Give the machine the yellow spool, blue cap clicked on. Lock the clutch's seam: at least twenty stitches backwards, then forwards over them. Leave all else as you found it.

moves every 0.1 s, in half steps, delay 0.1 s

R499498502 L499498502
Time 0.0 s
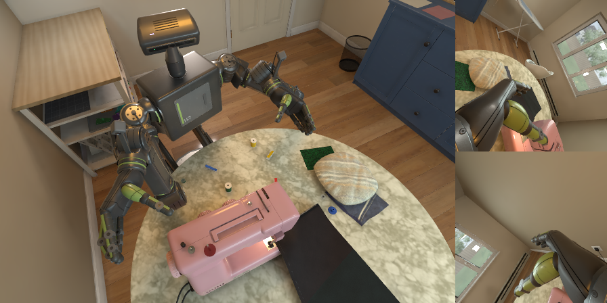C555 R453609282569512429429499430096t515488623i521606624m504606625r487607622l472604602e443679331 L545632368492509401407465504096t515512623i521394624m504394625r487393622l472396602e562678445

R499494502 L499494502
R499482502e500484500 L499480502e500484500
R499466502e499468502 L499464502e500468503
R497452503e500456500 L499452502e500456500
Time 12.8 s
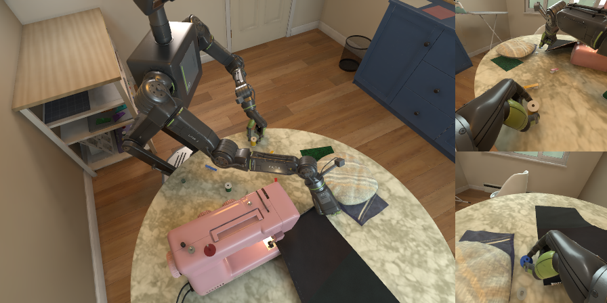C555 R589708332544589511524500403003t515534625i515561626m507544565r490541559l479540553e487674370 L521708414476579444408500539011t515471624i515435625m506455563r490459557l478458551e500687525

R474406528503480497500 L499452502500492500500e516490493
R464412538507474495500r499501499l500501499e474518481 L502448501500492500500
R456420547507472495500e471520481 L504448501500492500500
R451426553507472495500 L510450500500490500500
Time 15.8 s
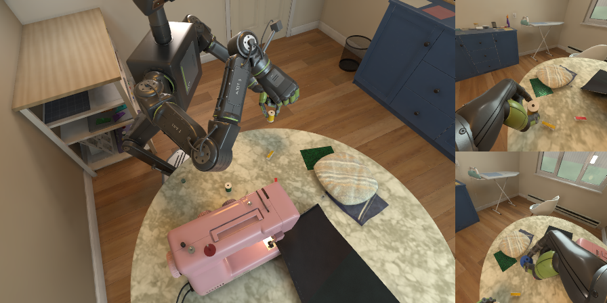C555 R542624388535589529564500423003t515534625i515561626m507544565r490542557l478542552e482626338 L537672417510579440401500484011t515471624i515435625m506455563r490458556l478458551e513679505

hold
B500500499
B500499494
B500498485
B499497474
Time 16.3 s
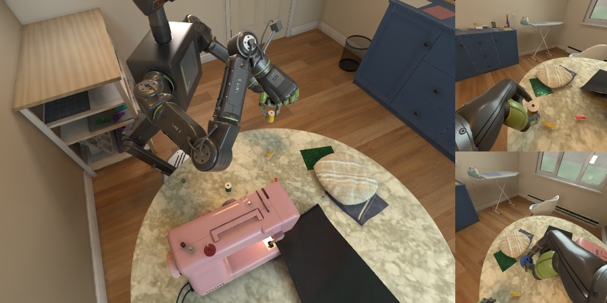C555 R541624386535589529563500422003t515534625i515561626m507544565r490542557l478542552e480626336 L537672416509579440401500485011t515471624i515435625m506455563r490458556l478458551e514679502

B499496464
B498495456
B498494447
B498493440
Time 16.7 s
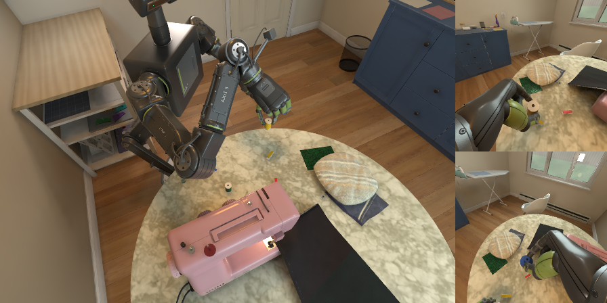C555 R531624372538589524553500415003t515534625i515561626m507544565r490542557l478542552e463626329 L531672402502579439400500496011t515471624i515435625m506455563r490458556l478458551e519679489

B498492434
L499498502 B497492429
B497492424
B497491422
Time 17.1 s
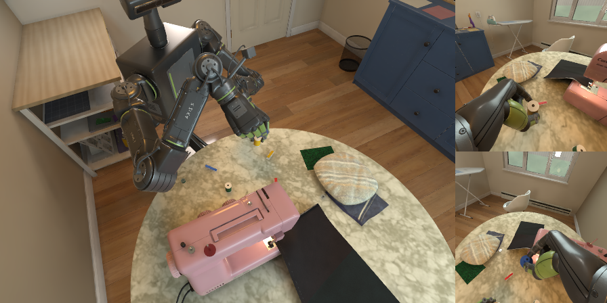C555 R511624350543589516535500406003t515534625i515561626m507544565r490542557l478542552e433626322 L516672380489579440402500517011t515471624i515435625m506455563r490458556l478458551e522679467

B497491422
B497491422
B497491422
B498492425
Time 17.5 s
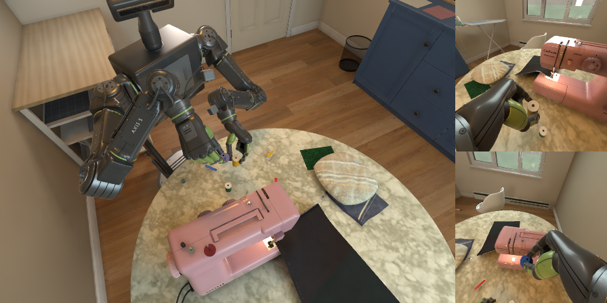C555 R481624331545589505511500401003t515534625i515561626m507544565r490542557l478542552e400626322 L494672358475579444409500540011t515471624i515435625m506455563r490458556l478458551e521679441

B498492430
B498493435
B498493442
B498494450
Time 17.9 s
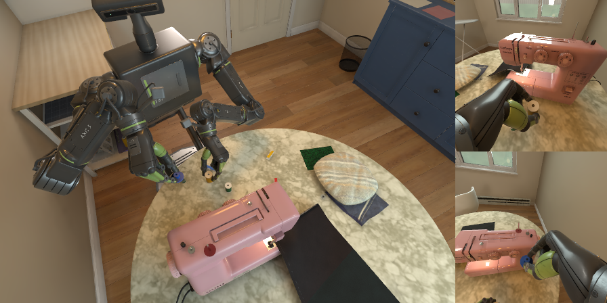C555 R453624320545589496490500400003t515534625i515561626m507544565r490542557l478542552e373626328 L471672344464579451419500559011t515471624i515435625m506455563r490458556l478458551e515679420

B498495458
R502498504 B499496466
B499497476
B499499487
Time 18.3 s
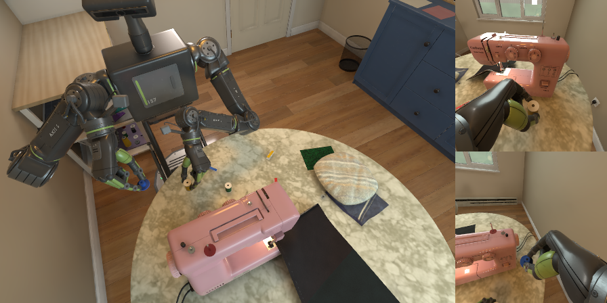C555 R435624317545589490478500402003t515534625i515561626m507544565r490542557l478542552e359626333 L456672338459579455427500568011t515471624i515435625m506455563r490458556l478458551e510679410

hold
hold
hold
hold
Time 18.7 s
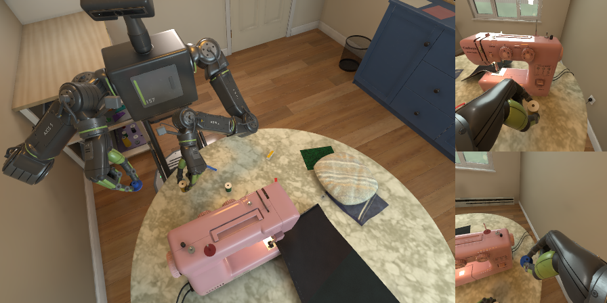C555 R434624317544589489477500403003t515534625i515561626m507544565r490542557l478542552e358626334 L455672338458579456428500569011t515471624i515435625m506455563r490458556l478458551e510679410

hold
hold
Lt500481494r500499499
hold
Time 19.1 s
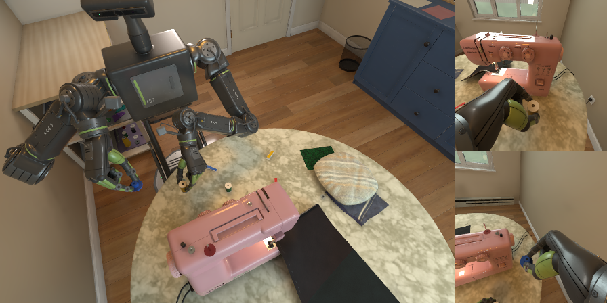C555 R433624317544589489477500403003t515534625i515561626m507544565r490542557l478542552e358626334 L454672338458579456428500569011t515471624i515435625m506455563r490458556l478458551e510679410

hold
R504498495498498499500 L511480493499504502500
R507498488500496497500e487496503 L523460485500508503500e508494496
R510498482501494496500e478488505 L533442476499512504500e524468486
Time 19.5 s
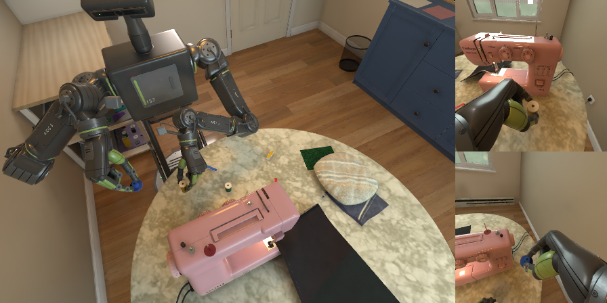C555 R434624315545589490478500402003t515534625i515561626m507544565r490542557l478542552e357626334 L456669337457579456429500570011t514471624i515435625m506455563r490457556l478458551e510678409

R511498478501494493500e474488507 L541428469498514506500e535452482
R511498471499492492500e476494506 L548418464498516506500
R514496465499492492500e481500505 L548418464498518506500
R513496462499494494500 L547418461498518506500
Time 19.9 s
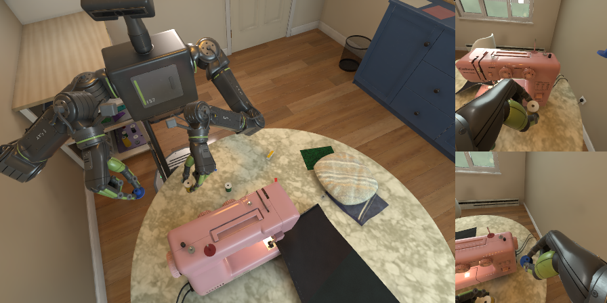C555 R437624309550586493483501401003t515534625i515561626m507544565r490542557l478542552e352624335 L465653329448576461438498578011t514471624i515435625m506455563r490457556l478458551e517667405

R513496459 L549420460498516506500
R513494459499502502500 L551426454499510504500t503481494
R512492461498506506500 L552432450
R513492462498508509500 L550438443500492497500
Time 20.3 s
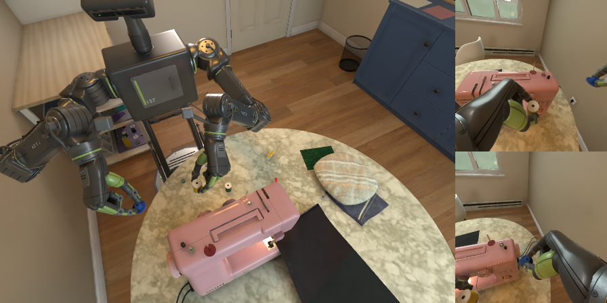C555 R439624300550586493484501401003t515534625i515561626m507544565r490542557l478542552e356623334 L475637319442574466446496584011t514471624i515435625m506455563r490457556l478458551e520655399

R515494466498510509500 L548444439501480493500
R519496471499508507500 L546450435500474490500e495424472
R522498479 L546456432500474490500e495420478
R523498488 L539462431501476493500e479426472
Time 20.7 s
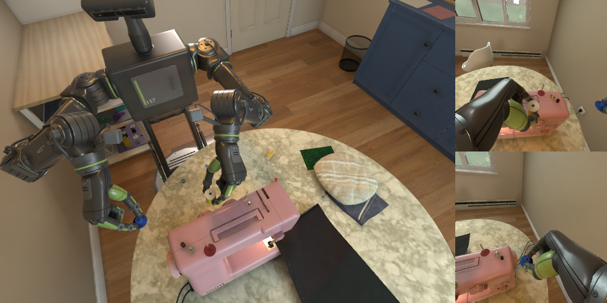C555 R443623292544589490479500402003t515534625i515561626m507544565r490542557l478542552e363621333 L486625305451577460435498576011t514471624i515435625m506455563r490457556l478458551e518639393

R522498492 L522472433499480494500
R518500497 L498486446498488496500
R516500500 L484498463
L486502483
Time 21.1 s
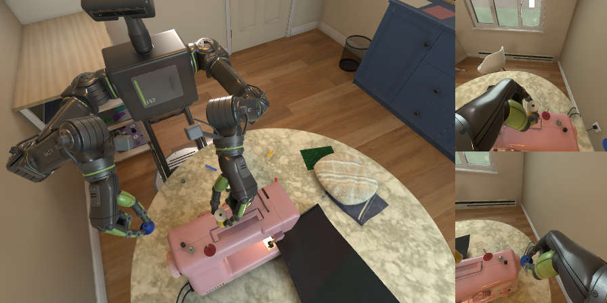C555 R447624290544589490479500402003t515534625i515561626m507544565r490542557l478542552e367621333 L489621291457579456427499569011t514471624i515435625m506455563r490457556l478458551e511630388

L494500498498498499500
hold
L502498504
hold
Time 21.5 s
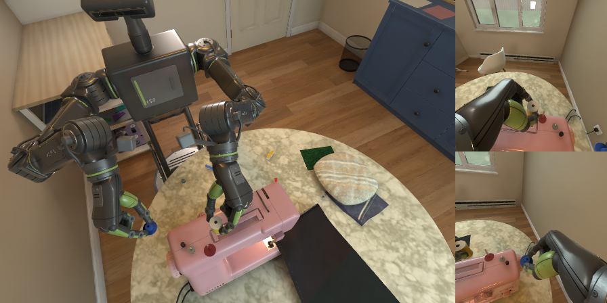C555 R448624290545589490478500402003t515534625i515561626m507544565r490542557l478542552e367621333 L488621290458579455427500568011t514471624i515435625m506455563r490457556l478458551e510630387

hold
hold
hold
L491502498495500496500
L482504490490500490500
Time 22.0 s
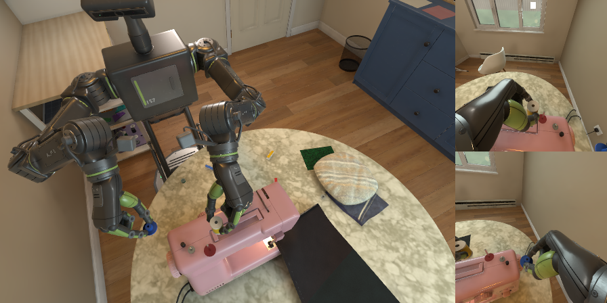C555 R448624290544589490478500402003t515534625i515561626m507544565r490542557l478542552e367621333 L488621289459579454427502568011t514471624i515435625m506455563r490457556l478458551e510630387

L472508484486500486500
L467508483484500484500
L470508486487500487500
L479506491490500490500
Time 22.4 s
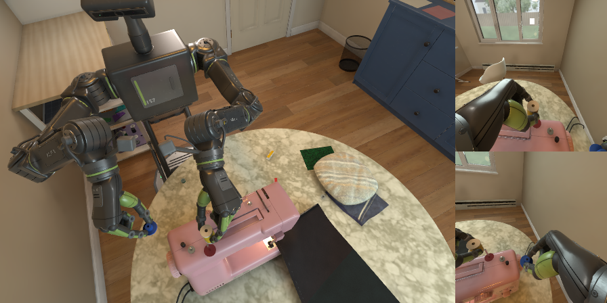C555 R448624290545589490478500402003t515534625i515561626m507544565r490542557l478542552e367621333 L481623285468578446427517567011t514471624i515435625m506455563r490457556l478458551e507633386

L490510497494500492500
L496510499
L500508500
L500506503
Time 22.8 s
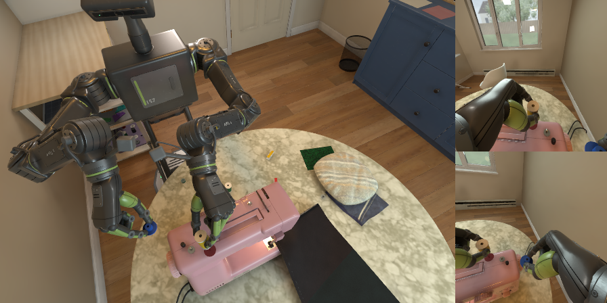C555 R448624290545589490478500402003t515534625i515561626m507544565r490542557l478542552e367621333 L480626283471577444428521566011t514471624i515435625m506455563r490457556l478458551e506635386

L503502503
L504500501
L506500499
L506500499
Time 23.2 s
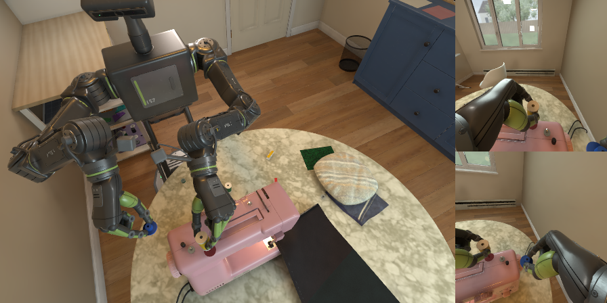C555 R448624290545589490478500402003t515534625i515561626m507544565r490542557l478542552e367621333 L481627283471577444428521566011t514471624i515435625m506455563r490457556l478458551e506635386

L506498499
L506498499
L506498499
L506500499500500503500
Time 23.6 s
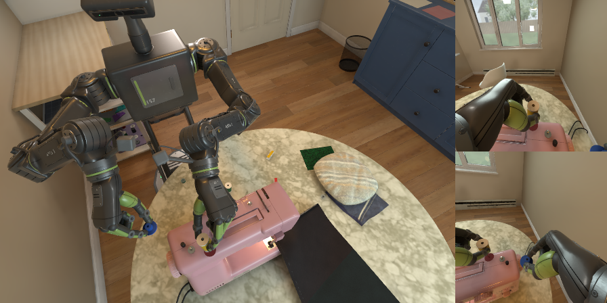C555 R448624290545589490478500402003t515534625i515561626m507544565r490542557l478542552e367621333 L481627282471577444428521566011t516471624i515435625m506455562r490457556l478458551e506635386

L506500499506500508500
L506502499513500513500
L506502499516500518500
L506502499517500520500
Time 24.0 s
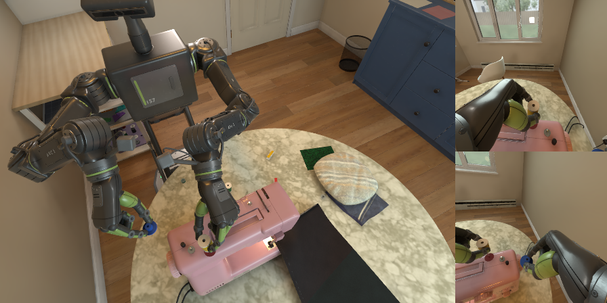C555 R448624290545589490478500402003t515534625i515561626m507544565r490542557l478542552e367621333 L482628282463579451427508568011t516471624i515435625m506455562r490457556l478458551e504633385

L503500503513500513500
hold
hold
hold
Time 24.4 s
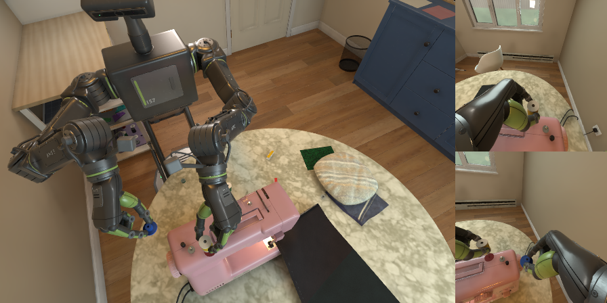C555 R448624290545589490478500402003t515534625i515561626m507544565r490542557l478542552e367621333 L482628282458579455427500568011t515471624i515435625m506455562r490457556l478458551e503631384

L502512504
L502526504
L500532503
L500532503
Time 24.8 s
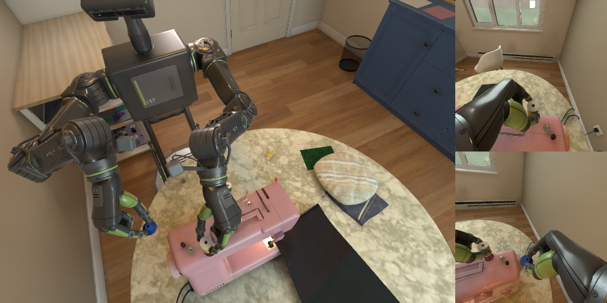C555 R448624290545589490478500402003t515534625i515561626m507544565r490542557l478542552e367621333 L482633282458579455427500568011t515471624i515435625m506455562r490457556l478458551e503635385

L499530504e508518506
L502528504t501485496i503515496
L502516504t500495499i501505499
Lt500501500i500499500
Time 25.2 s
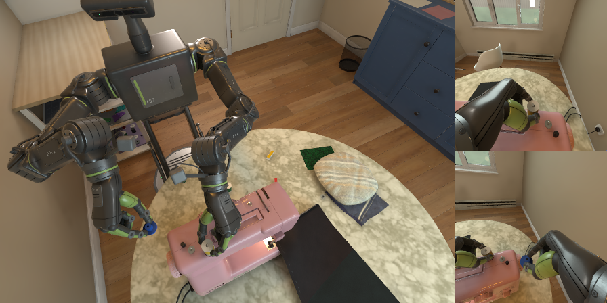C555 R448624290545589490478500402003t515534625i515561626m507544565r490542557l478542552e367620333 L482639282458579455427500568012t515471624i515434625m506455562r490457556l478458551e505638386

Lt500503500i499497500
Lt500505500i499495500
Lt500508500i500493500m500501505r500500503l500501502
Lt500506500i500495500m500501506r500501503l500502505
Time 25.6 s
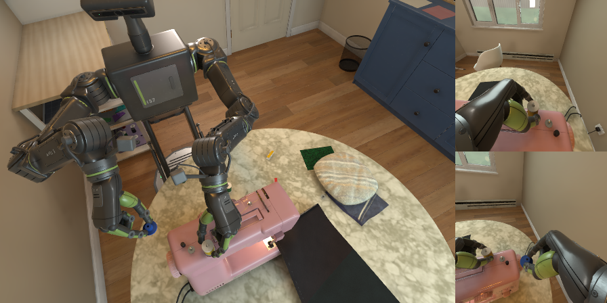C555 R448624290545589490478500402003t515534625i515561626m507544565r490542557l478542552e367620333 L482639282458579455427500568019t515476624i514429626m506455563r490457556l478459551e505638386

Lm500500506r500502507l500501504
Lt500501500m500500506r500501503
Lm500500506l501501503
L502496504t500505500i500495500m500501504r500500502
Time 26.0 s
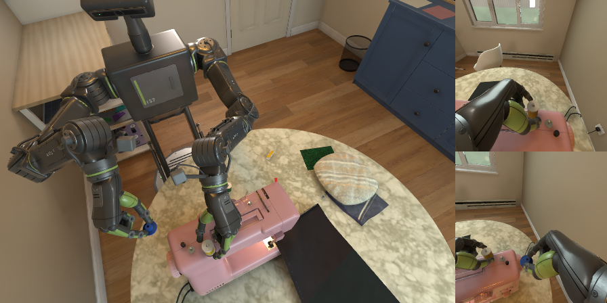C555 R448624290545589490478500402003t515534625i515561626m507544565r490542557l478542552e367620333 L482639282458579455427500568024t515480624i515426626m506456572r490459561l478460556e505638386

L511486515t500506500i500494500m500500502l501501503
R504498501 L522472526t500505500m500500501
R523500498 L533464538r500500502l500500502
R544504494 L540460546r500500502
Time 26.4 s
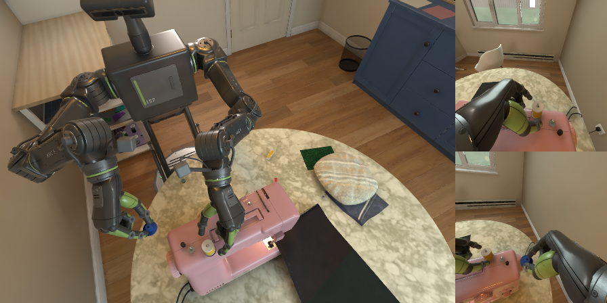C555 R450624289545589490478500402003t515534625i515561626m507544565r490542557l478542552e369620333 L486635286459579455427500568032t515485624i515421625m506456574r490459564l479461559e509638388

R557506490 L549462554
R563506487 L554464560r500501502
R564508488 L553470562
R561508489 L547472557e544498531
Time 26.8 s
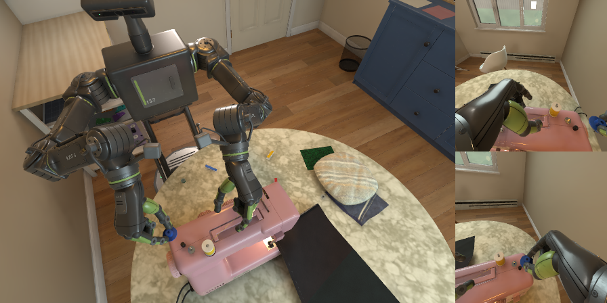C555 R463626286544589490479500402003t515534625i515561626m507544565r490542557l478542552e381619333 L497627298459579454426501568032t515486624i515421625m506456574r490460566l479461560e519638394

R553506489 L537478543
R540504492 L526484532
R521500497 L512492517
hold
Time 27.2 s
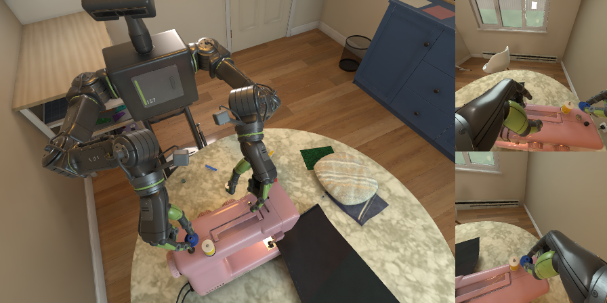C555 R472628284544589490479500402003t515534625i515561626m507544565r490542557l478542552e390619334 L504624305458579455427500568032t515486624i515421625m506456574r490460566l479461560e525638398

hold
hold
L499496502
hold
hold
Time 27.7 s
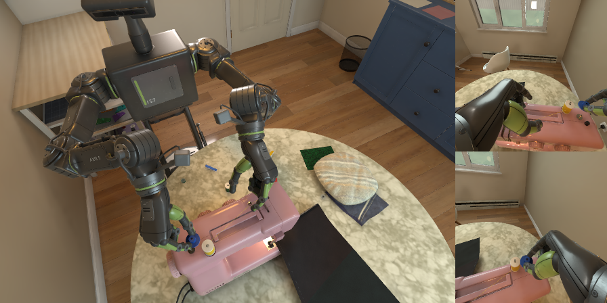C555 R472627284544589490478500402003t515534625i515561626m507544565r490542557l478542552e389619334 L503624305458579455427500568032t515486624i515421625m506456574r490460566l479461560e525638398

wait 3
R497498500 L496498502
R496498499
R496498502
R497498503
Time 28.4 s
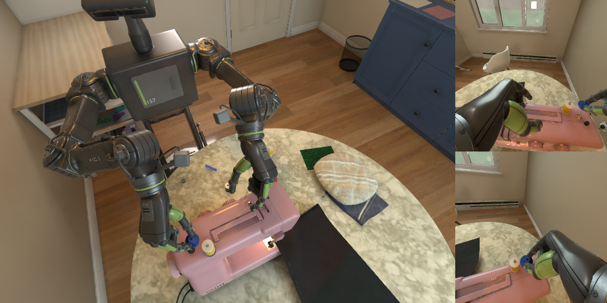C555 R472627283544589490478500402003t515534625i515561626m507544565r490542557l478542552e389619334 L503624305458579455427500568032t515486624i515421625m506456574r490460566l479461560e525638398

hold
hold
R507500504492500501500
R516502506483500504500
R526506506476500506500e513496503
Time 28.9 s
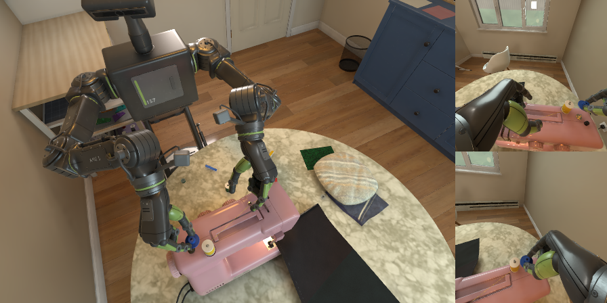C555 R473628283544589486478495402003t515534625i515561626m507544565r490542557l478542552e390619334 L503624305458579455427500568032t515486624i515421625m506456574r490460566l479461560e525638398

R529506506471502507500e517502504
R526504506472500505500e516506503
R519506505479500503500
R510506503487500503500
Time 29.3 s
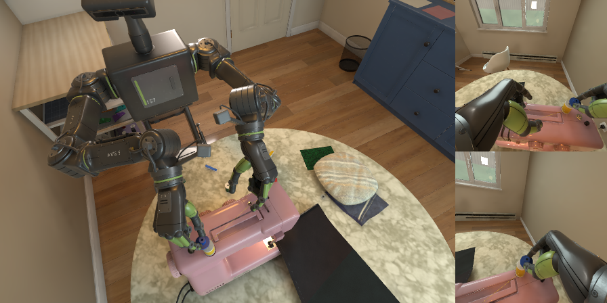C555 R479629284540586469479476405003t515534625i515561626m507544565r490542557l478542552e393620335 L503624305458579455427500568032t515486624i515421625m506456574r490460566l479461560e525638398

R505512504
R500510503
R499506502
R497502500
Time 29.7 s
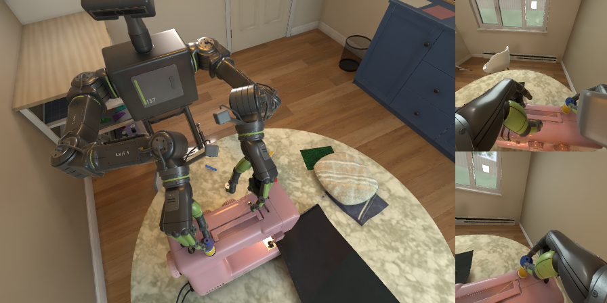C555 R480632284539586466479472406003t515534625i515561626m507544565r490542557l478542552e393621335 L503624305458579455427500568032t515486624i515421625m506456574r490460566l479461560e525638398

R497500500
R497500497
R497502497
R497502497
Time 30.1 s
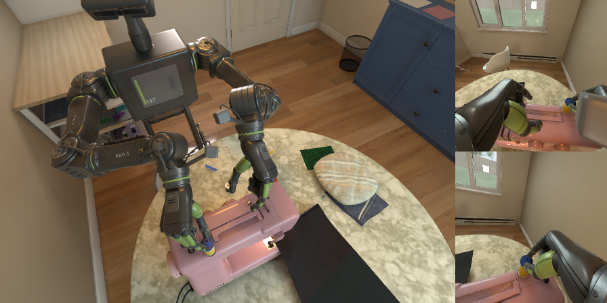C555 R480632283539586466479472406003t515534625i515560626m507544565r490542557l478542552e393621335 L503624305458579455427500568032t515486624i515421625m506456574r490460566l479461560e525638398

R497500497
R497498497
R497498495501500498500
R497500495514500496500
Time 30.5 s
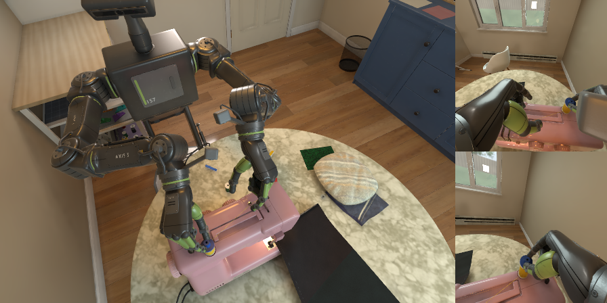C555 R480633283539586466479473406004t515533625i516559626m507544565r490542557l478542552e393621335 L503624305458579455427500568032t515486624i515421625m506456574r490460566l479461560e525638398

R495502493528500495500
R497502495535500492500
R497502497533500491500
R497500500519500495500
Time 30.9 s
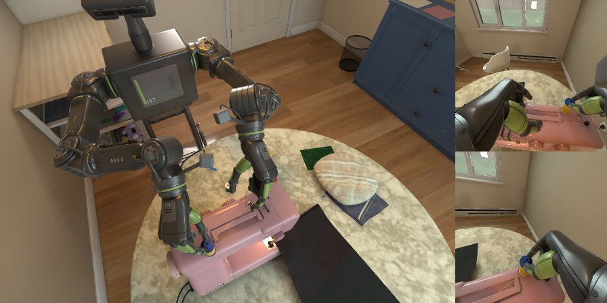C555 R479633282543589485478494403004t515533625i516560626m507544565r490542557l478542552e395621335 L503624305458579455427500568032t515486624i515421625m506456574r490460566l479461560e525638398

hold
hold
R499498502500500500500
hold
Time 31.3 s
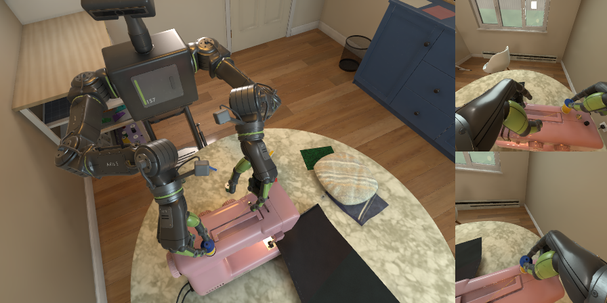C555 R479633282544589490478499402003t515533625i515560626m507544565r490542557l478542552e396620336 L503624305458579455427500568032t515486624i515421625m506456574r490460566l479461560e525638398

hold
R497504503t501510497i502490497
R497510503t502516495i503484494
R499514502t502519493i503481492m500501499r500501499
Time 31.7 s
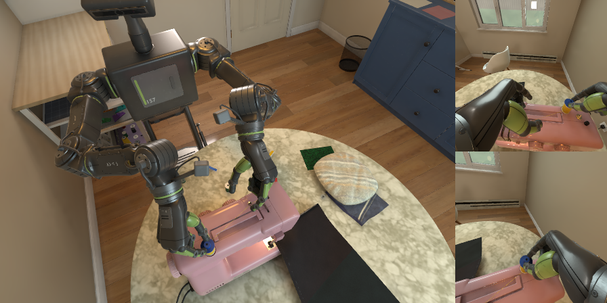C555 R479634282544589489478499402003t516534625i516560626m507544565r490542557l478542552e395621335 L503624305458579455427500568032t515486624i515421625m506456574r490460566l479461560e525638398

R500518503t501520493l500500499
R502522501m500501498
R500526500
R500532500
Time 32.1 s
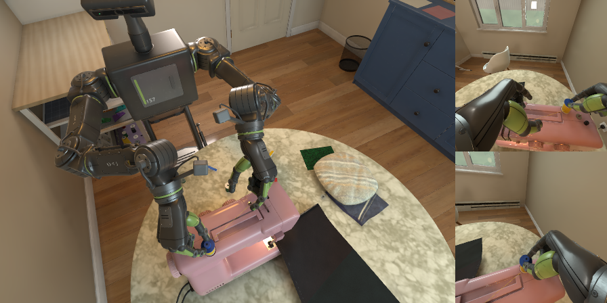C555 R479634282545588489478498402004t517534625i515560626m507545563r490543557l478542551e395621335 L503624306458579455427500568032t515486624i515421625m506456574r490460566l479461560e525638398

R500536500
hold
hold
R503528500
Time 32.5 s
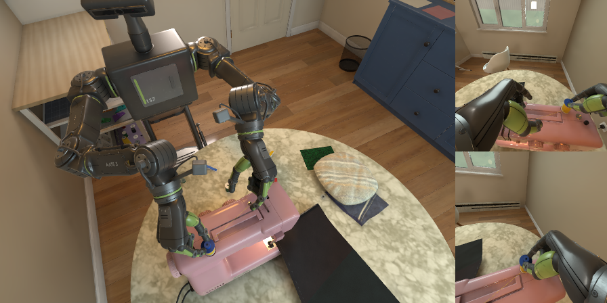C555 R479634282546588488478498402004t517534625i515560626m507545563r490543557l478542551e395622335 L503624306458579455427500568032t515486624i515421625m506456574r490460566l479461560e525638398

R503522500
R502514501
R502508501
R502502501
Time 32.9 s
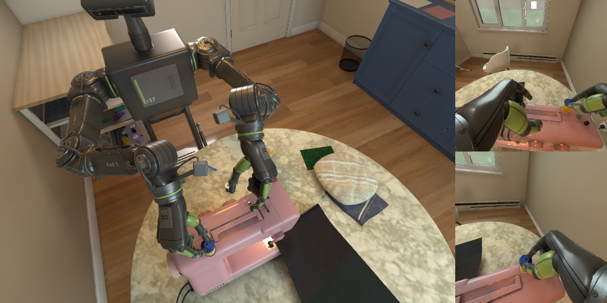C555 R479634282545589489478499402004t517533625i515560626m507545563r490543557l478542551e395621335 L503624305458579455427500568032t515486624i515421625m506456574r490460566l479461560e525638398

R502496501
R499494502
hold
hold
